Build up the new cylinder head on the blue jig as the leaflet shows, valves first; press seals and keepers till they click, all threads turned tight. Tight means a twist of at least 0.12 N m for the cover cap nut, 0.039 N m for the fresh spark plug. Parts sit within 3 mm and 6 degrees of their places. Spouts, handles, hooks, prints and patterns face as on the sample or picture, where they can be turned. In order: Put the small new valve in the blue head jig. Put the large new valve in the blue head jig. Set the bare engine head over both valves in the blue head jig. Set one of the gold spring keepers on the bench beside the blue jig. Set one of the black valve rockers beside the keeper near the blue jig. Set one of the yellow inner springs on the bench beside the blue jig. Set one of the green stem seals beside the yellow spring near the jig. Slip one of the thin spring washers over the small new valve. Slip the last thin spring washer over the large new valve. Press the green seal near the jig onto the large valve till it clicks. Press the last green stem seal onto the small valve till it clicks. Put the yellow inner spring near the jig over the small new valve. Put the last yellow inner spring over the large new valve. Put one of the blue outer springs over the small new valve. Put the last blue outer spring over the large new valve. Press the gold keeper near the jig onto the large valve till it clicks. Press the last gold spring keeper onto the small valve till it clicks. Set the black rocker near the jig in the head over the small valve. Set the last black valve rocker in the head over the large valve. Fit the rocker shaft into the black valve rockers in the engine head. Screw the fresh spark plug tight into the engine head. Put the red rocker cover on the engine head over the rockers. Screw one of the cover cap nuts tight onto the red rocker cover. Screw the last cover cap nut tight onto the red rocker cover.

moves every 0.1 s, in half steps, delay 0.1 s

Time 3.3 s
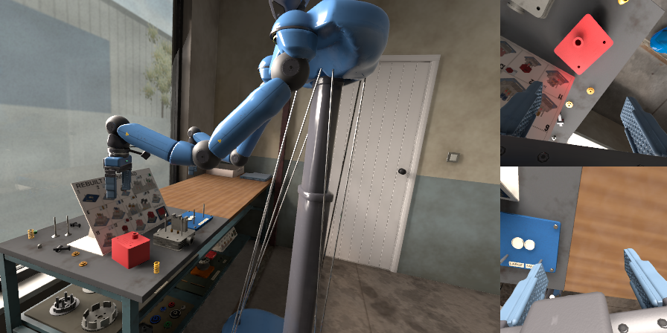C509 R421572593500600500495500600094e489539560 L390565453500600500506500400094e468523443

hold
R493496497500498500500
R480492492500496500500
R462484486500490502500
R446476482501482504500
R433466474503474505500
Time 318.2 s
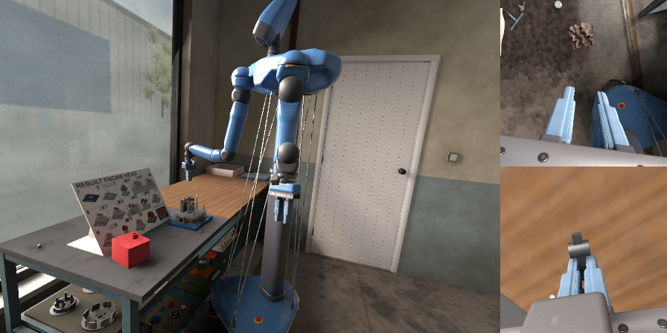C509 R400601656500600500566500575008e469544621 L534575441499598482425511566024e543545526

R526488392498488500500
R526486392498488500500
R526488392498488500500
R527488394498488500500
R527488394498488500500
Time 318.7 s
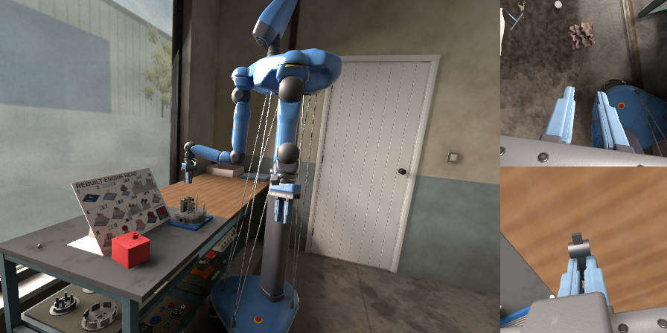C509 R407597627500600500557500582008e484545613 L534575441499598482425511566024e543545526

R526488392500488500500
R526488392500488498500
R526488392498488499500
R526488392498488500500
R526488392498488500500
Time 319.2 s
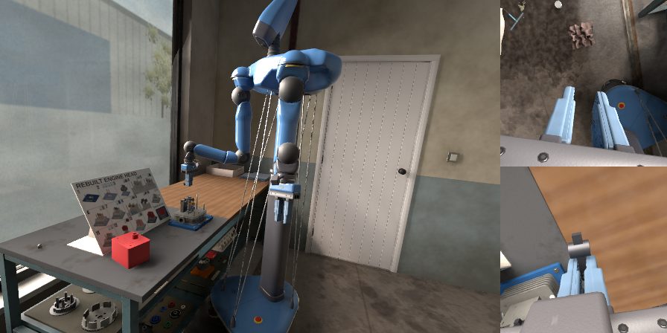C509 R415594598500600501547499588008e492545615 L534575441499598482425511566024e543545526

R524486393498490499500
R524486393498490499500
R526488390498488500500
R526488390498488500500
R525488395500488498500
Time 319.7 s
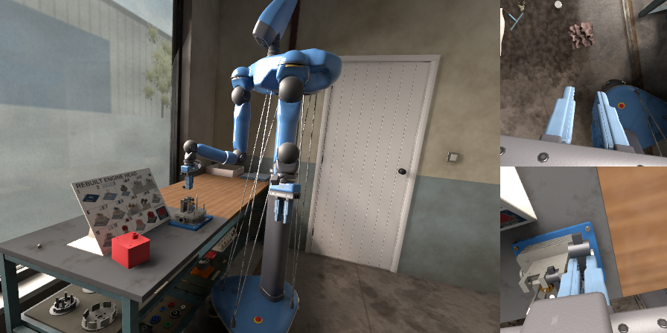C509 R422590569500600501538500593008e487545615 L534575441499598482425511566024e543545526

R523490403500490498500
R518498417498492500500
R512508435498494500500
R508516459
R503520481
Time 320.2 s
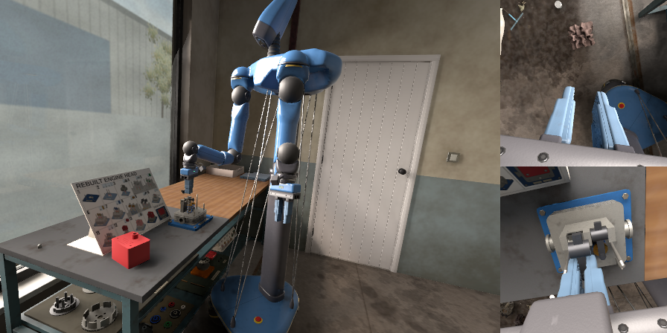C509 R427590547500600501530499595008e479545607 L534575441499598482425511566024e543545526

R500512494
hold
hold
hold
R500502502499500496500
R500506502498500492500
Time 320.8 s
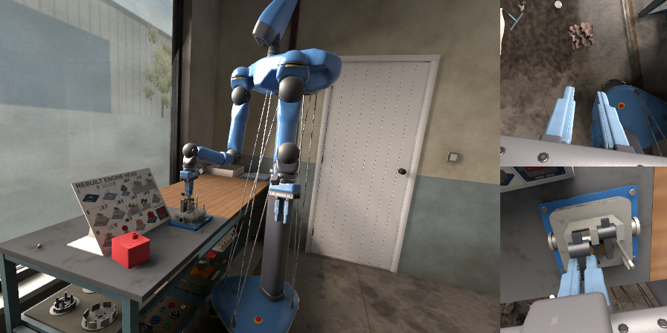C509 R428592545500600500530500595008e478545606 L534575441499598482425511566024e543545526

R500510502498500490500
R502512501498500492500
R502514501
R500514502500500498500
R500510502
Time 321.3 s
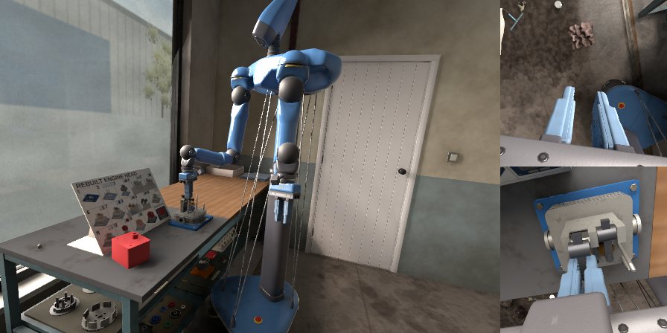C509 R428595546506600499530499595008e477545606 L534575441499598482425511566024e543545526

R500508500
hold
hold
hold
hold
hold
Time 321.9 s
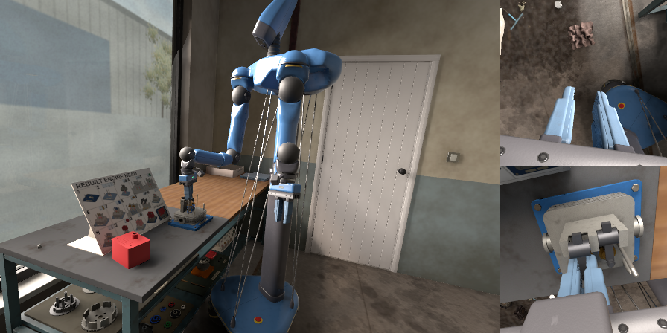C509 R428597546507600498530499595008e477545606 L534575441499598482425511566024e543545526

R502498501
hold
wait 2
R500510500
R500520502
R500520500
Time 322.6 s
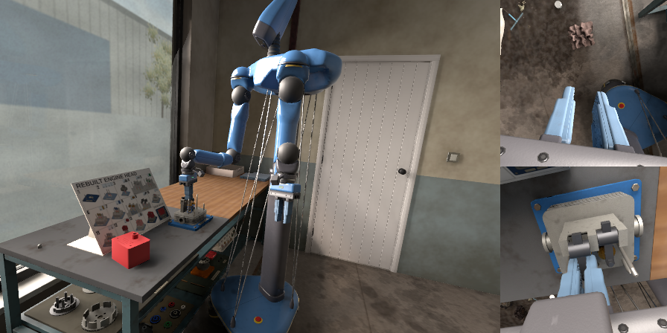C509 R428598546507600498530499595008e477545606 L534575441499598482425511566024e543545526

R500516500
hold
hold
R502504501
R502506501
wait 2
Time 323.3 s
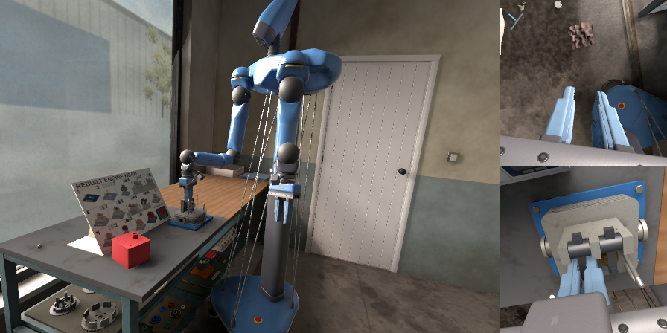C509 R428601546506600498530500595008e478545606 L535575441499598482425511566024e543545526

R502508501
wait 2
R502504501
R502500501500500500500
R500500502500500502500
R500500500501500506500
R500500500501500506500
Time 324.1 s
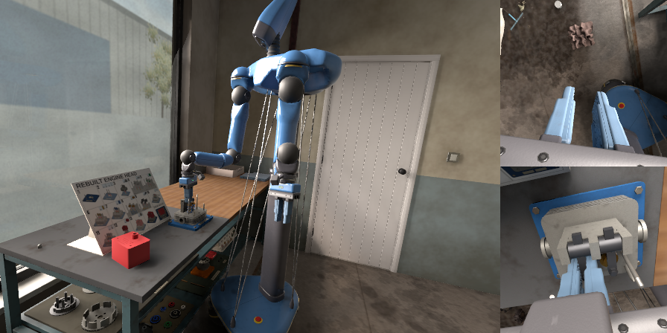C509 R428601546505600499530500595008e478545607 L534575441499598482425511566024e543545526

R500502500501500506500
hold
hold
hold
R500500500500500500510
R500500500500500500506
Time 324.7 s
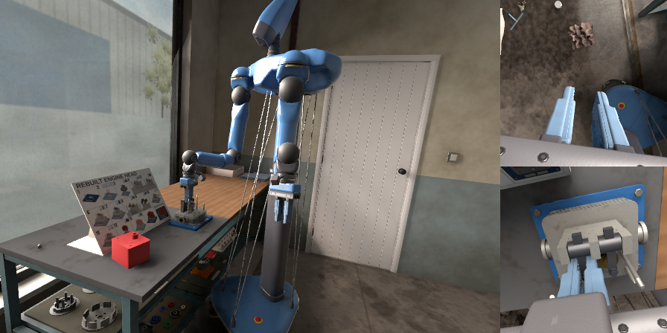C509 R428601546501600500530500595008e479545607 L534575441499598482425511566024e543545526

hold
hold
hold
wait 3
R500484500
R499464502500500500515
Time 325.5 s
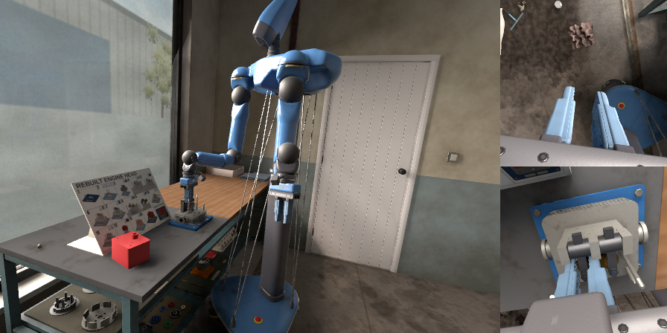C509 R428601546501600500530500595014e479545607 L534575441499598482425511566024e543545526

R495440503
R487424507
R463428526
R437442545
R420462558
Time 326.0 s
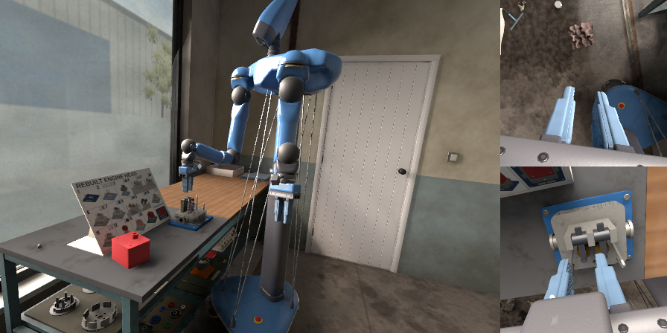C509 R424585549501600499530500595029e477545606 L535575441499598482425511566024e543545526

R409478563
R407490563502502501500
R407496563
R407500565
R409504565
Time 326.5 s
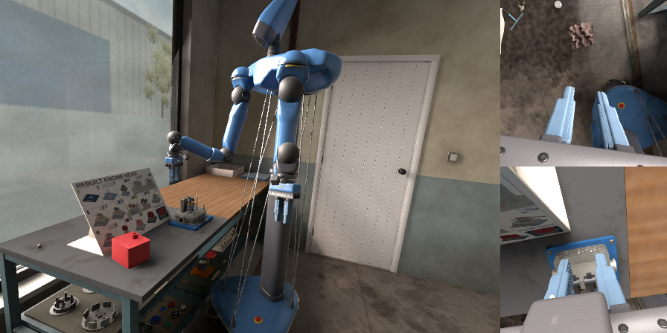C509 R400579565501600500531500595029e466543603 L534575441499598482425511566024e543545526

R409512563
R408522561
R414538559500502502500
R419552556
R430568549
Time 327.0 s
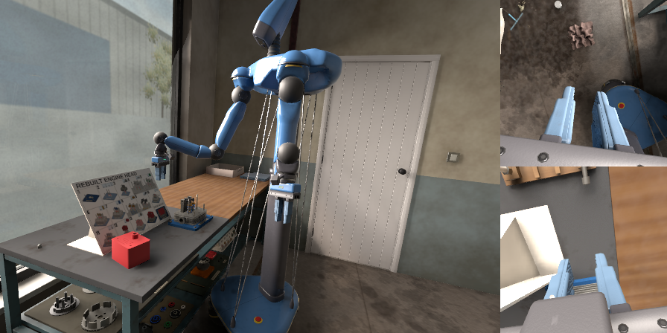C509 R376584582501600500532500595029e451539604 L534575441499598482425511566024e543545526

R442582540
R457592527
R471594518
R486582510500502502500
R495568503
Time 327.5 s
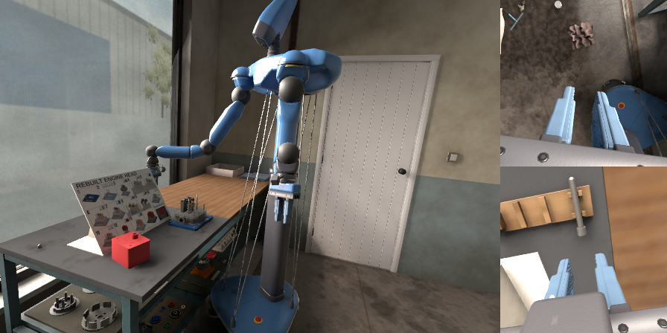C509 R361606592501600500532500595029e438533605 L534575441499598482425511566024e543545526

R498548500
R500530500
R502516500
hold
hold
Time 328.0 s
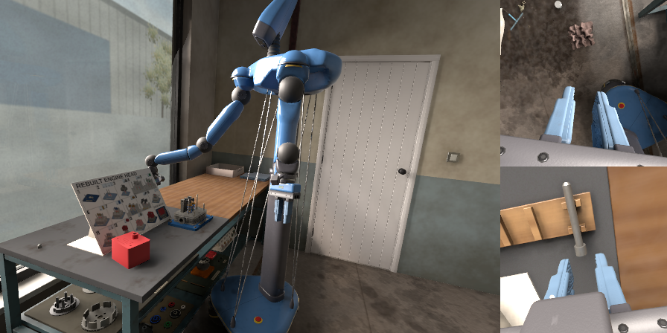C509 R361618593501600500533500594029e434530605 L534575441499598482425511566024e543545526

hold
R498512499
R495524497
R496526499500498502500
R498524500
R500518500
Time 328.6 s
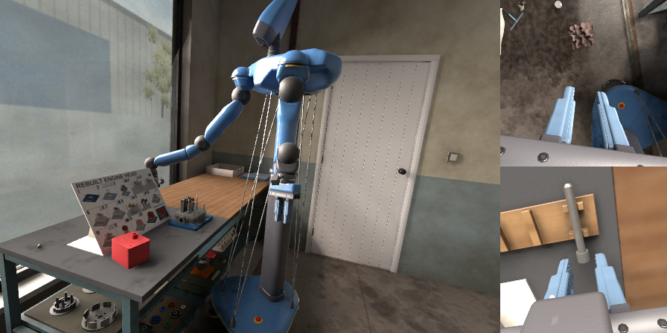C509 R360622592500600500532500595029e431528604 L534575441499598482425511566024e543545526

R502512500
R502506500
R500502500
hold
R500500500500500500471
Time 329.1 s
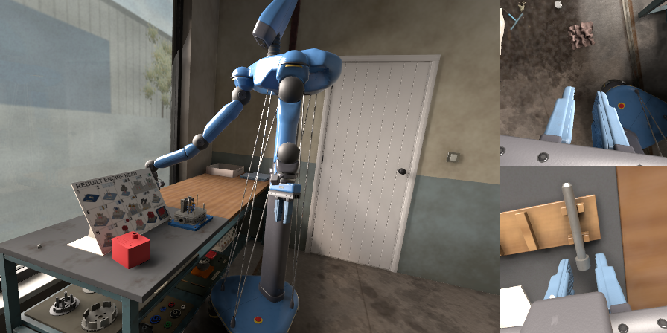C509 R360625592500600500532500595029e428526604 L534575441499598482425511566024e543545526

hold
hold
hold
hold
hold
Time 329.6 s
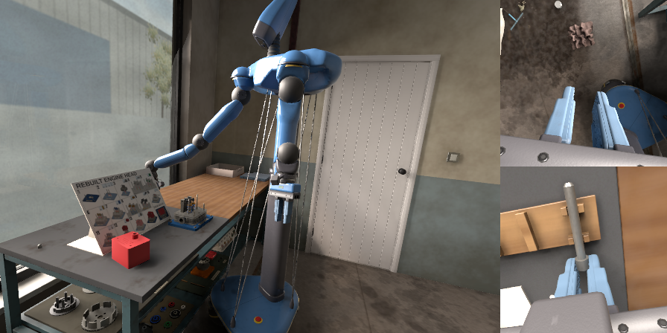C509 R360626592500600500532500595014e428526604 L534575441499598482425511566024e543545526

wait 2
R500484500
R502466500
R514458498500490500500
R529458499500478500500
R545462497500468500500
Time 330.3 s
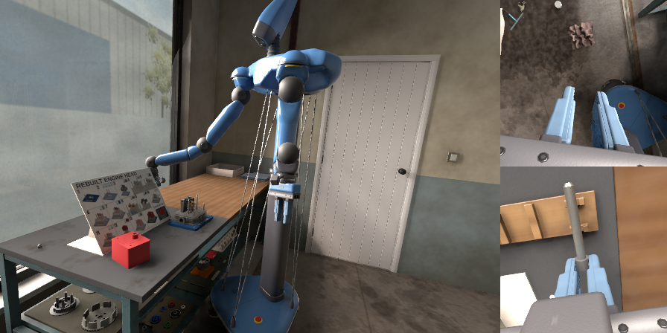C509 R362619592499600500527500596014e434531605 L534575441499598482425511566024e543545526

R554468494500464500500
R559474495500462498500
R561478495501462498500
R560480493502462500500
R560478493500462500500
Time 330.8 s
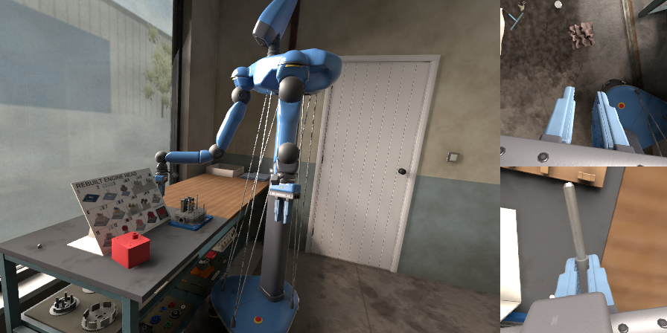C509 R377611591500600500493500600014e453540607 L534575441499598482425511566024e543545526

R561478495500464500500
R561478495500464500500
R561478495500462498500
R559480495500462498500
R559480495500464500500
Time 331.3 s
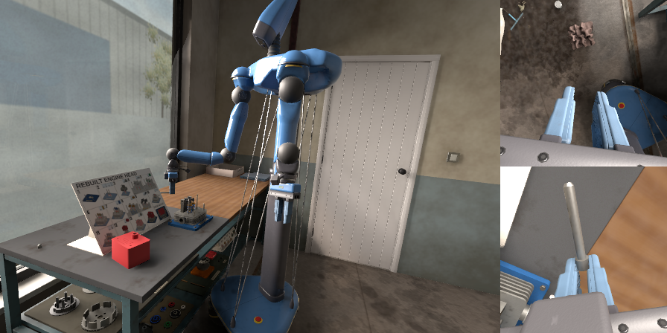C509 R394604589500600500458500591014e470544609 L534575441499598482425511566024e543545526

R560478493500464500500
R561478495500464500500
R561478495500462500500
R561478495500462498500
R560478493500464498500
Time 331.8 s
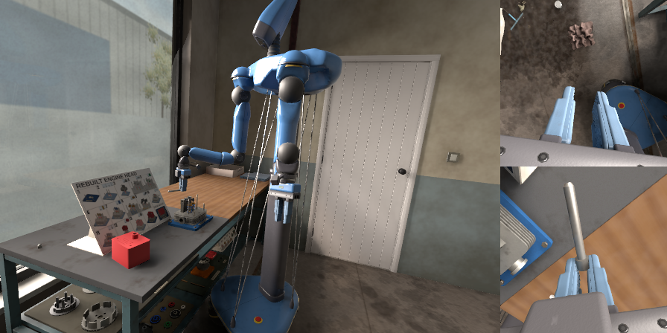C509 R410598588499600500429499571014e485545613 L534575441499598482425511566024e543545526

R559480495500464500500
R559480495500464500500
R557482496501464498500
R554486494500466500500
R546492494500472500500
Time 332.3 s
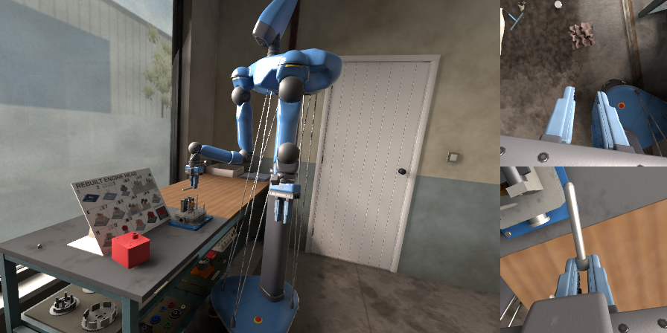C509 R426593586500600500409500542014e497544619 L534575441499598482425511566024e543545526

R536500497500480498500
R524510498500488498500
R514516498
R506512500
R502504500
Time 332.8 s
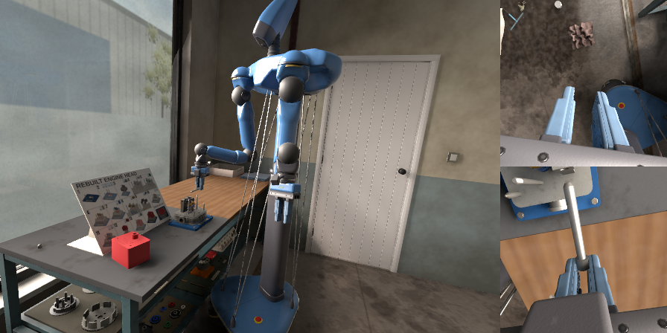C509 R434595585500600500405500530014e503542624 L534575441499598482425511566024e543545526

hold
hold
R500510500
R500522498498498500500
R500526498498496500500
R499526496
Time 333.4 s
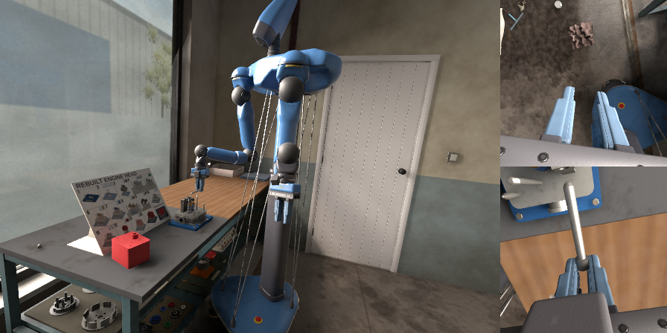C509 R434597585500600500404500529014e503542624 L534575441499598482425511566024e543545526

R498520492500498502500
R497510488
R497504486
R497500488
R497498488
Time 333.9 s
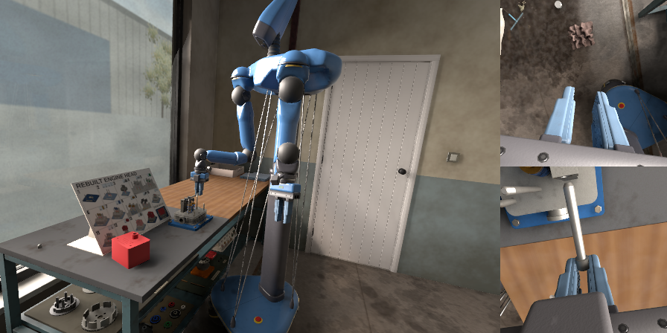C509 R433602583499600500404499528014e502543624 L534575441499598482425511566024e543545526

R497498488
R496500491
R498500490
R498500490
hold
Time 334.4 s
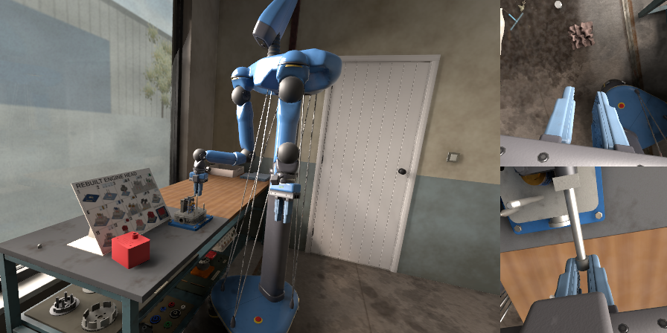C509 R432602581499600500404499528014e500543624 L534575441499598482426511566024e543545526

hold
hold
R496500485
R494500475
R490500469
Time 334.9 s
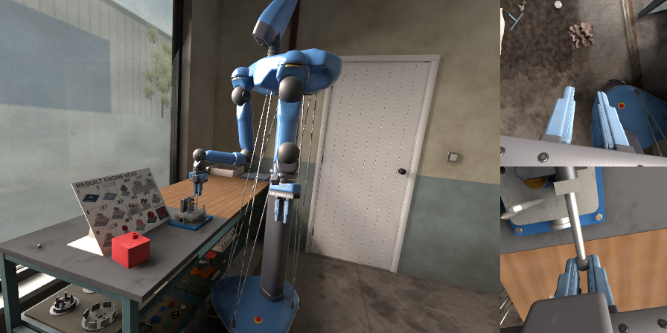C509 R432602579499600500404499528014e499543623 L535575441499598482425511566024e543545526

R490500468
R490500468
R490500468
R490500468
R492500467
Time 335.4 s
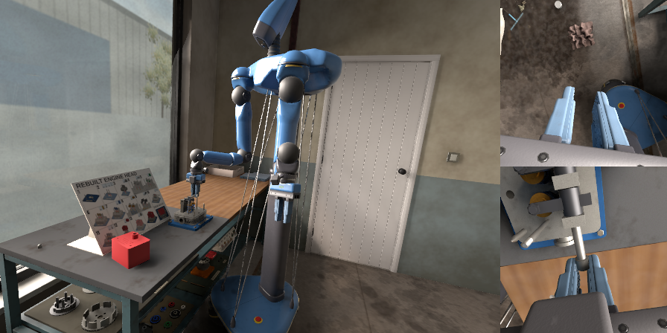C509 R430602573499600500404499528014e494544621 L535575441499598482425511566024e543545526

R490500468
R490500468
R491500471
R494500475
R494500477
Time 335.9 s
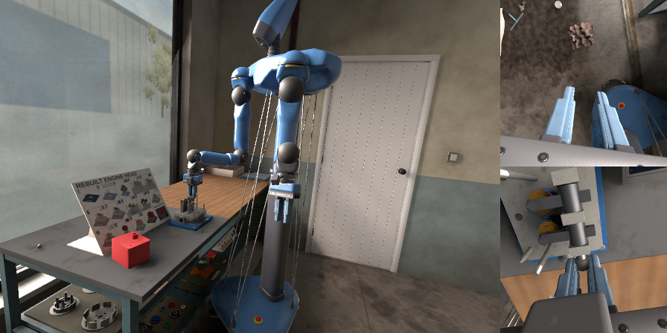C509 R428602566499600500404499528014e489545617 L534575441499598482425511566024e543545526

R495500481
hold
R497500486
hold
hold
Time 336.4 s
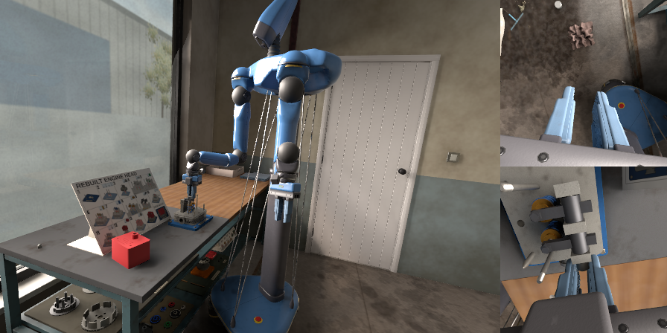C509 R427602564500600501404499528014e487545616 L535575441499598482426511566024e543545526

R498500490
R499500494
R499500496
R501500498
hold
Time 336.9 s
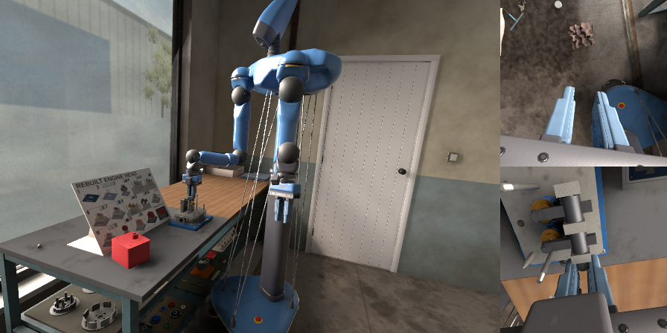C509 R427602564500600501404499528013e487545616 L535575441499598482425511566024e543545526

R501500498498500499511
hold
hold
hold
hold
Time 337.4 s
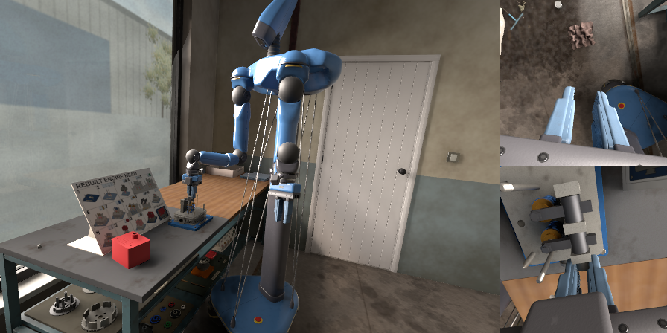C509 R427602564500600500404500528019e487545616 L534575441499598482425511566024e543545526

hold
hold
hold
hold
R500484500
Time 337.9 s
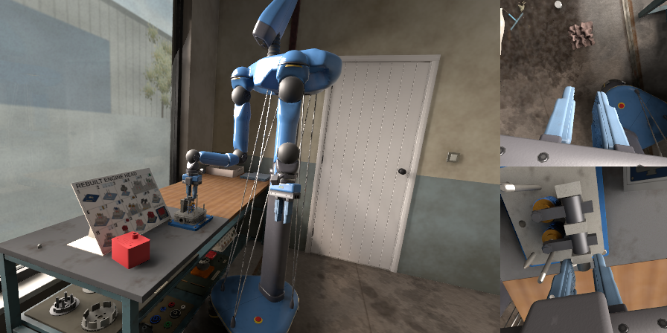C509 R427602564500600499404500528024e488545617 L534575441499598482425511566024e543545526

R498464500500500500505
R490446509
R478440520
R455460542500502500500
R430490563500504500500
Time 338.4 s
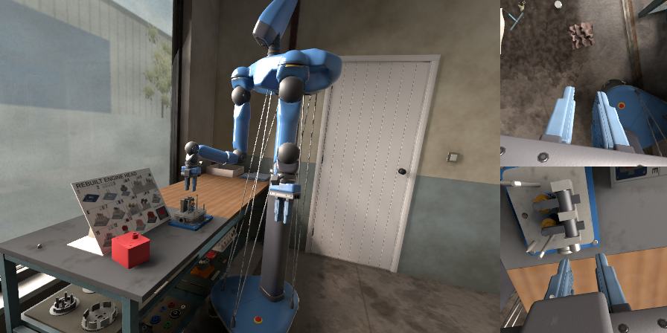C509 R424590567500600499404500528029e487545616 L535575441499598482425511566024e543545526

R417508573502506500500
R416514575502506501500
R418514575502504501500
R420514574500504500500
R418514575500506502500
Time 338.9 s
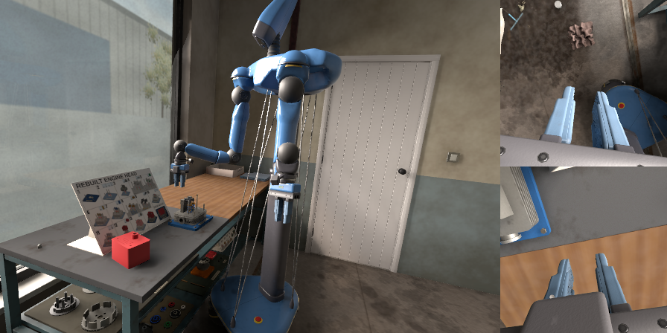C509 R402593587500600499405501533029e479545611 L534575441499598482425511566024e543545526

R418514575502506501500
R417514573502504501500
R416516573502504501500
R416516575502506500500
R418514575500506500500
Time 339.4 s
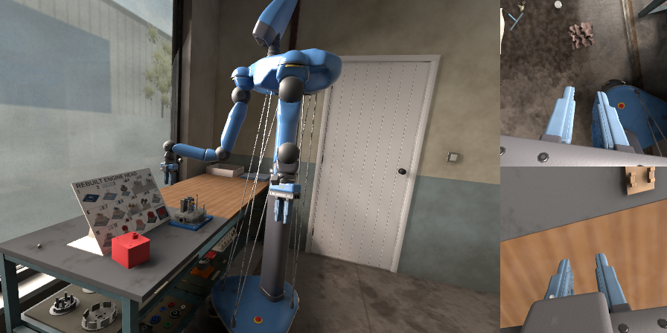C509 R380597607500600500407500537029e461543611 L534575441499598482425511566024e543545526

R421512570500504502500
R428512564500504502500
R438510555502504501500
R451508543
R466504529500502502500
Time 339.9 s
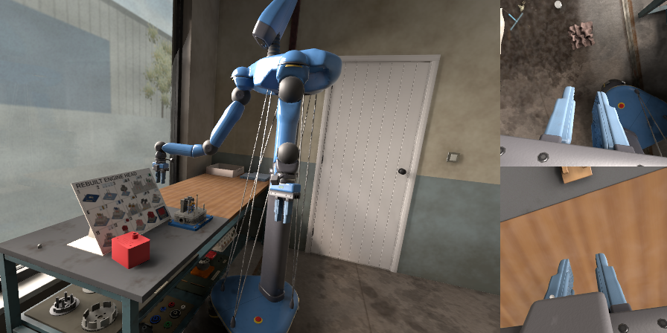C509 R360600624500600500409500541029e441535617 L534575441499598482425511566024e543545526

R478502520
hold
R499500502
R500500500
hold
hold
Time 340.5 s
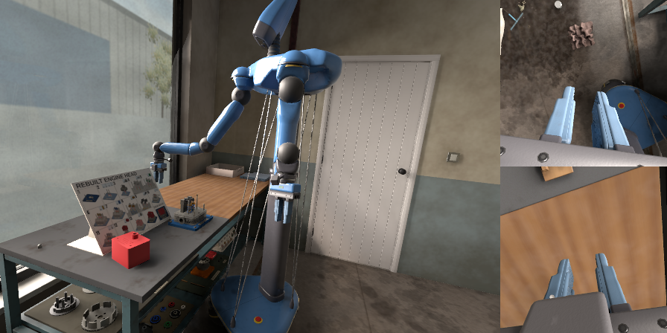C509 R356601628500600500409500542029e435531619 L534575441499598482425511566024e543545526

hold
B501501500
B506505502
B514510506
B521516509
B527520510
